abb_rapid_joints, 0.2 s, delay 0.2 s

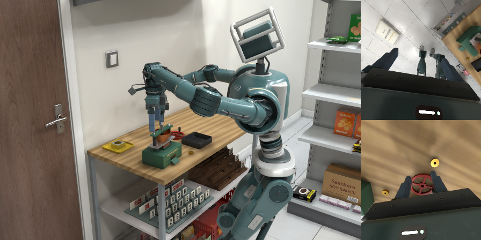R joints 84 54 -103 60 -85 73 2, 532 -463 87, 0 -1 -100, 7 -100 1, 50. L joints 122 50 -104 100 112 -97 50, 442 238 354, 0 0 -100, 0 -100 0, 110. Torso joints 413. Base. Camera 181 1635 904, 11 -93 -35, -99 -11 0
T_ROB_R: MoveAbsJ [83.8,54.2,-103.0,60.1,-84.6,73.0,1.8], vmax, fine, tool0;
T_ROB_R: g_MoveTo 50.0;
T_ROB_L: MoveAbsJ [121.7,49.5,-103.7,100.5,111.9,-97.0,49.8], vmax, fine, tool0;
T_ROB_L: g_MoveTo 110.0;
Set_torso [413.4];
Set_base [0.0,0.0,0.0];

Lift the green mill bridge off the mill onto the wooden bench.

T_ROB_R: MoveAbsJ [91.0,55.5,-101.3,79.7,-87.5,80.5,2.1], vmax, fine, tool0;
